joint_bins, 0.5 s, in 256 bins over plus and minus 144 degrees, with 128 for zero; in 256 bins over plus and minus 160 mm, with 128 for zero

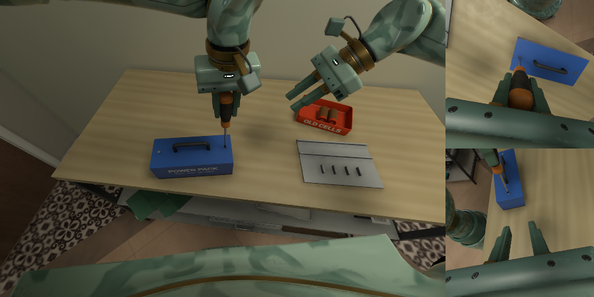R joints 93 67 -83 108 -81 79 -77, 455 -212 228, 0 66 -76, 100 0 0, 30. L joints 121 4 -105 92 -95 93 -123, 425 -38 237, 0 1 -100, -4 100 1, 29. Torso joints 321. Base. Camera 142 -7 523, 54 -5 -84, -9 -100 0

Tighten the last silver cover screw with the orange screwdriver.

128 128 128 128 128 128 128 71 128 129 129 129 127 129 175 0 128 128 128 128
